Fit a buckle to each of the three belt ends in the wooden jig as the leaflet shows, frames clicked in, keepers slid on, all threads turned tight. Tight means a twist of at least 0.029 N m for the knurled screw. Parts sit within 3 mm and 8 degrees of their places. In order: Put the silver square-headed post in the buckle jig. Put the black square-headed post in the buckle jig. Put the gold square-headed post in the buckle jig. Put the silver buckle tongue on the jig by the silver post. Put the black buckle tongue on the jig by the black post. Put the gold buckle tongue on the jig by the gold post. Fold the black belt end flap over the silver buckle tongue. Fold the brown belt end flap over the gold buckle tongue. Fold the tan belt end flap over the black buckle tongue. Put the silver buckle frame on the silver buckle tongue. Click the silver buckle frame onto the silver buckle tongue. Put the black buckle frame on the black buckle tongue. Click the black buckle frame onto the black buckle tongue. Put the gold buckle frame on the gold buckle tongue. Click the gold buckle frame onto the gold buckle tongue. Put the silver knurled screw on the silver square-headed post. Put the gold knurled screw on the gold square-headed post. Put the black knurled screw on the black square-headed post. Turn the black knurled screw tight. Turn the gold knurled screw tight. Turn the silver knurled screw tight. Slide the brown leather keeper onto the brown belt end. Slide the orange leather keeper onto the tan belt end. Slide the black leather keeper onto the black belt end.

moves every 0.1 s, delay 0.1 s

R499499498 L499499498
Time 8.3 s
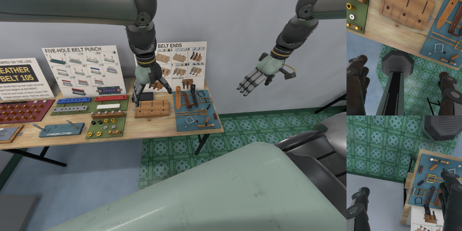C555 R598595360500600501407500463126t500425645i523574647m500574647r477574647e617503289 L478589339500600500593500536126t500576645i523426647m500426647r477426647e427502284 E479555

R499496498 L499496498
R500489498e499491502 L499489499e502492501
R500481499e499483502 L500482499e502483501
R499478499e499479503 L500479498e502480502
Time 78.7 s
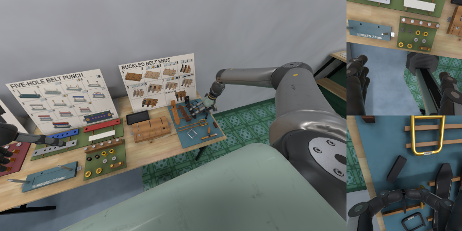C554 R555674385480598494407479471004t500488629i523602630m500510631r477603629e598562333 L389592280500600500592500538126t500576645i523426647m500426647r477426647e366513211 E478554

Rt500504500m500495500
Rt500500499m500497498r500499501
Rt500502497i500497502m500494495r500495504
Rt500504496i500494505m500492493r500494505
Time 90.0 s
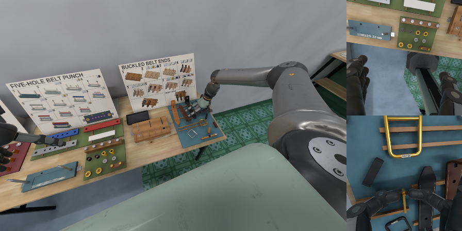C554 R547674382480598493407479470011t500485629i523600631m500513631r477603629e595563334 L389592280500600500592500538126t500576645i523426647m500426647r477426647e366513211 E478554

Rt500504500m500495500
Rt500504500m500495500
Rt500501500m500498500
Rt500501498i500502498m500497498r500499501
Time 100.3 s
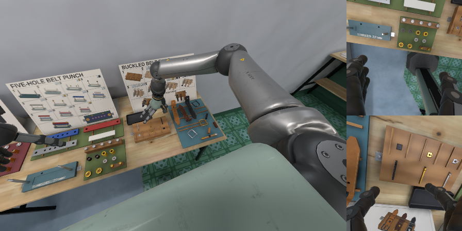C554 R475652363488599495421487439082t500445645i523603629m500544647r477602629e549554346 L389592280500600500592500538126t500576645i523426647m500426647r477426647e367513210 E478554

R522499518502486499500t500509500m500488500e505491500
R521499518502487499500t500509500m500488500
R521499519501487499500t500509500m500488500
R522499519501486499500t500509500m500488500
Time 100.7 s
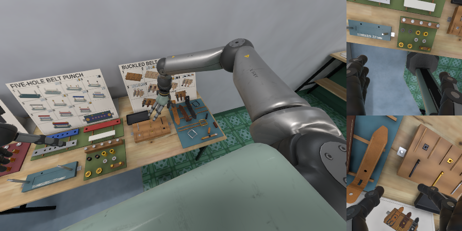C554 R484652372490599496436490424059t500454645i523603629m500531647r477602629e552551346 L389592280500600500592500538126t500576645i523426647m500426647r477426647e367513210 E478554

R522499518502486499500t500509500m500495500
R521499517502487499500t500510500m500495500
R521499518501487499500t500511500m500497500
R521499518501486499500t500512500
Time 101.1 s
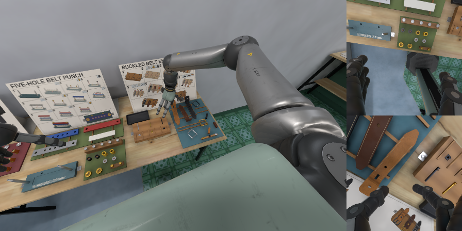C554 R493652380492600496453493412041t500464646i523603629m500522647r477602629e554549346 L389592280500600500592500538126t500576645i523426647m500426647r477426647e367513210 E478554

R521499518501486499500t500513499
R521499518501487499500t500503499m500496499r500500501
R521499519501486499500t500505498i500496503m500491497r500497503
R521499518501486499500t500503500i500499500m500500499r500500501
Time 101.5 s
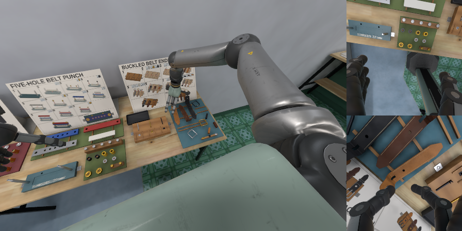C554 R502652389495600496472494404028t500474645i523603629m500519646r477603629e555547345 L389592280500600500592500538126t500576645i523426647m500426647r477426647e367513210 E478554

R521499518501486499500t500502500m500499500
R521499518501486499500t500504499i500500501m500497499r500498501e496504501
R520499518501487499500t500501500i500502499m500503501r500500499e496508501
R521500518501487499500t500502500m500500501e495511502
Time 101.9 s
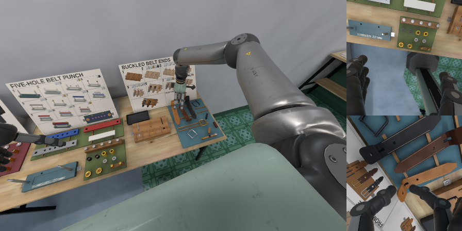C554 R511652397497600496493496400021t500477644i523601630m500515645r477599632e554547345 L389592280500600500592500538126t500576645i523426647m500426647r477426647e367513210 E478554

R521499517501486499500m500505502r500502498e493509500
R520500516501487499500m500503501e491509500
R518502515501488499500e489512500
R516500514500489499500r500502498e485511500
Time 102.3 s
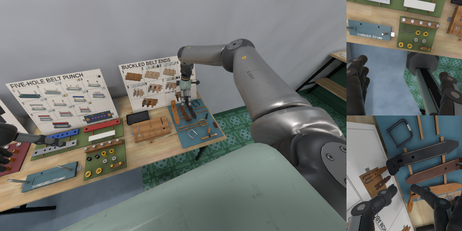C554 R519652405499600497513497401024t500478644i523603629m500519647r477597634e553551346 L389592280500600500592500538126t500576645i523426647m500426647r477426647e367513210 E478554

R515501512500490499500e483512500
R513502510501491499500r500503497
R511503508501493500500
R507506504500496500500r500505496
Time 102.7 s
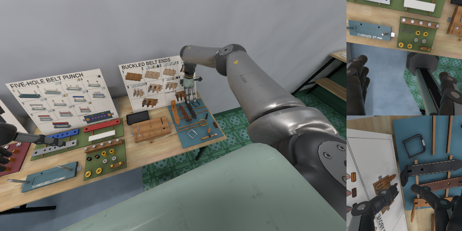C554 R525654411501600497528497404024t500478645i523603629m500520647r477595636e549554345 L389592280500600500592500538126t500576645i523426647m500426647r477426647e367513210 E478554

R504505501500498500500
R502503499
Rr500504496
R501500498r500504497
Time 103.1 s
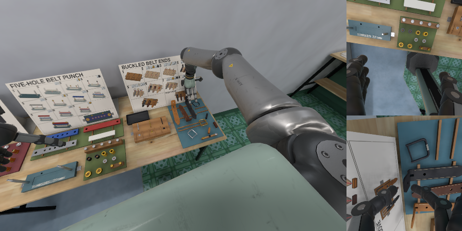C554 R527655412501600497531497405024t500478645i523603629m500520647r477600632e546557345 L389592280500600500592500538126t500576645i523426647m500426647r477426647e367513210 E478554

hold
R501501498r500504496
R501506496r500502498
R502513494
R502516493
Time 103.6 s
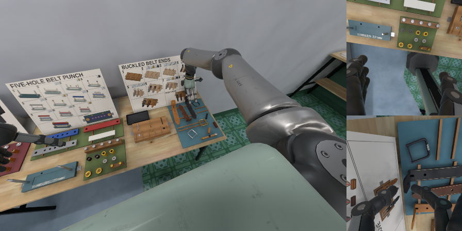C554 R527657412501600497531497405024t500478645i523603629m500520647r477602629e546558345 L389592280500600500592500538126t500576645i523426647m500426647r477426647e367513210 E478554

R502516493
R502514494
R502512494
R501506496
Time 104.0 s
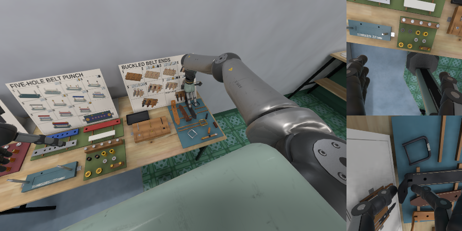C554 R527664410501600497531497405024t500478645i523603629m500520647r477603629e547561345 L389592280500600500592500538126t500576645i523426647m500426647r477426647e367513210 E478554

hold
hold
hold
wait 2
R501499497
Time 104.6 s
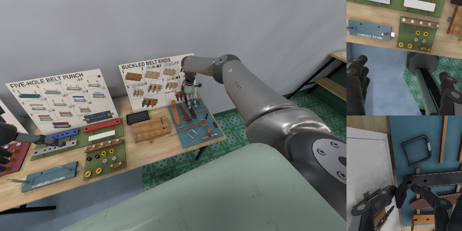C554 R527666409501600497531497405024t500478645i523603629m500520647r477603629e548562345 L389592280500600500592500538126t500576645i523426647m500426647r477426647e367513210 E478554

hold
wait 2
Rt500502501m500496500
Rt500504501m500495500
Rt500504500m500495500
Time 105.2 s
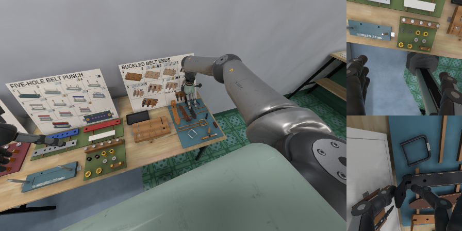C554 R527666409501600497530497405024t500478645i523603629m500520647r477603629e548562345 L389592280500600500592500538126t500576645i523426647m500426647r477426647e367513210 E478554

Rt500505500m500494500
Rt500506500m500495500
Rm500495500
Rt500505500m500494500
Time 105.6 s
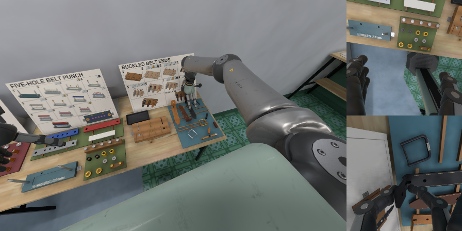C554 R527666409501600497531497405012t500483645i523603629m500513647r477603629e548562345 L389592280500600500592500538126t500576645i523426647m500426647r477426647e367513210 E478554

Rt500506500m500494500
Rt500506500m500494500
Rt500503500m500499500
Rt500507497i500498502m500487494r500498502
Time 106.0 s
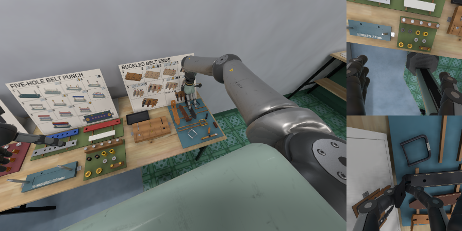C554 R527666409501600497531497405003t500488646i523603629m500508648r477603629e548562345 L389592280500600500592500538126t500576645i523426647m500426647r477426647e367513210 E478554

Rt500514492i500495504m500476486r500494505
Rt500520488i500494505m500468479
Ri500494505m500470481r500494505
R501497498t500518490i500494505m500469481r500494505
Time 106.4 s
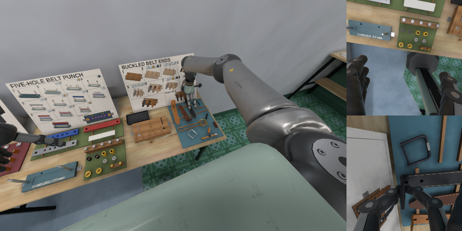C554 R527666409501600497531497405000t500491644i523598633m500506646r477599632e548562345 L389592280500600500592500538126t500576645i523426647m500426647r477426647e367513210 E478554

R501492498i500494505r500494505
R501484498t500517491i500493505r500493505
R502475496r500494504
R504468492
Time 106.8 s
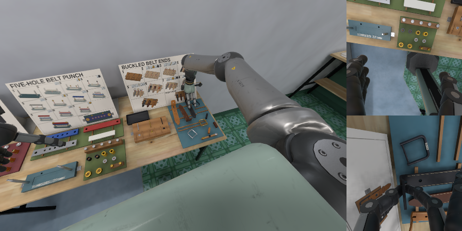C554 R527663409501600497531497405000t500491644i523592638m500507646r477592638e550560345 L389592280500600500592500538126t500576645i523426647m500426647r477426647e367513210 E478554

R505463488i500497502m500469480r500496502
R503460488i500497502r500496502
R499459491r500496502
R490464489r500495503
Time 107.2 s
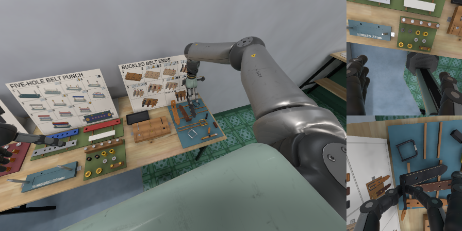C554 R528648405501600498531498405000t500492644i523588641m500507646r477586641e560548345 L389592280500600500592500538126t500576645i523426647m500426647r477426647e367513210 E478554

R476471481
R466481474
R461490470
R460497468
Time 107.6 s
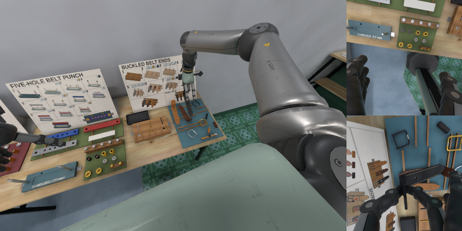C554 R519635398501600498531498405000t500492644i523586642m500507646r477582644e562540344 L389592280500600500592500538126t500576645i523426647m500426647r477426647e367513210 E478554

R459499469e480496501
R459499469e477492500
R460499469e475495500
R460500468e475500500
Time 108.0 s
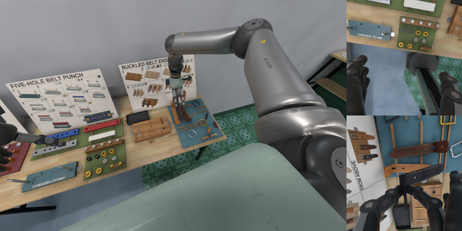C554 R500634385501600497531497405000t500492644i523586642m500507646r477581644e556538344 L389592280500600500592500538126t500576645i523426647m500426647r477426647e367513210 E478554

R460499468e474500499
R460499469e472503499
R460499469e471503498
R460500469e466494494
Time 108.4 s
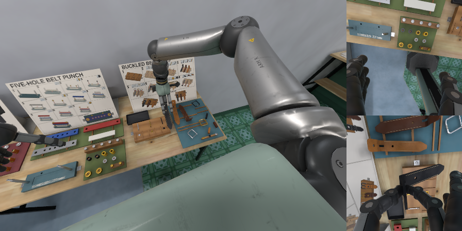C554 R483634371501600497530497405000t500492644i523586642m500507646r477581644e545537344 L389592280500600500592500538126t500576645i523426647m500426647r477426647e367513210 E478554

R460500469e464494492
R460498469500500501500e465499492
R459498469e466505492
R461500470e465506490
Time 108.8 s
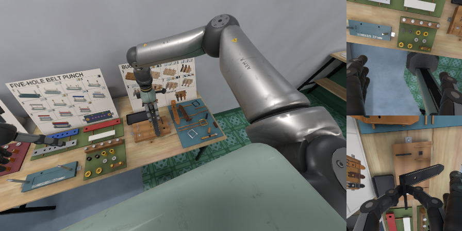C554 R465634358500600497530497405000t500492644i523586642m500507646r477581644e531536341 L389592280500600500592500538126t500576645i523426647m500426647r477426647e367513210 E478554

R461502469
R466507473
R473516478
R484524487t500516492m500468479
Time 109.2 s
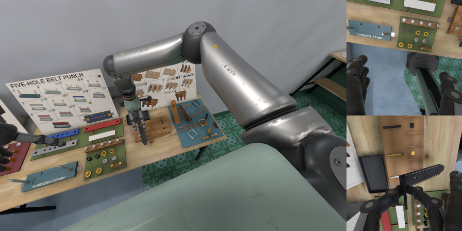C554 R448636345500600497530497405000t500492644i523586642m500507646r477581644e516539336 L389592280500600500592500538126t500576645i523426647m500426647r477426647e367513211 E478554

R495529495
R501529499
R502525499
R501520499
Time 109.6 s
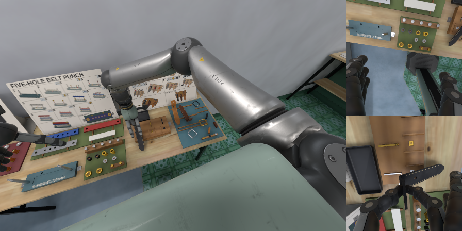C554 R443648342500600497530497405000t500491644i523586642m500506646r477581644e511547334 L389592280500600500592500538126t500576645i523426647m500426647r477426647e367513211 E478554

R501516499
R501510499
hold
hold
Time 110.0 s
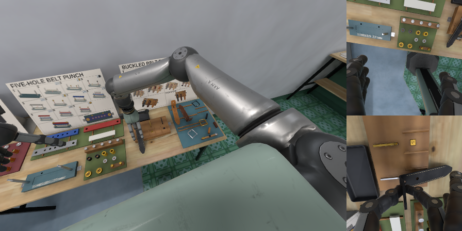C554 R443656342500600497530497405000t500491644i523586642m500506646r477581644e510552334 L389592280500600500592500538126t500576645i523426647m500426647r477426647e367513211 E478554

R502499500
hold
hold
hold
